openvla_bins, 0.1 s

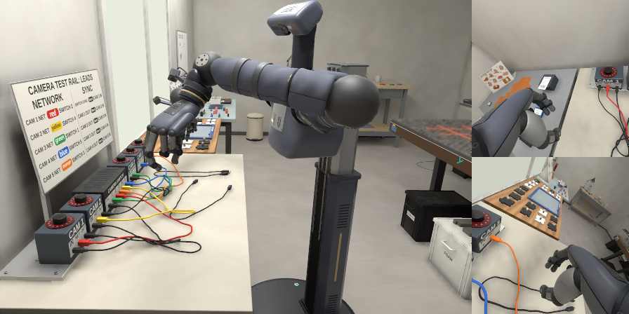R -227 -79 1485, -9 94 32, 19 -30 93, 34, tips 15 22 124, 24 71 125, 6 71 125, -10 41 66, -21 39 59. L -154 9 753, -7 93 36, 69 -21 70, 33, tips 15 -22 124, 23 -71 125, 6 -71 125, -10 -40 66, -22 -39 59. Base. Camera 544, 1 -95 -31

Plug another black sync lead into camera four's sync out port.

128 128 128 128 128 128 89 128 128 128 128 128 128 128 128 128 128 128 128 128 128 128 128 128 129 128 128 128 89 128 128 128 128 128 128 128 128 128 128 128 128 128 128 128 128 128 118
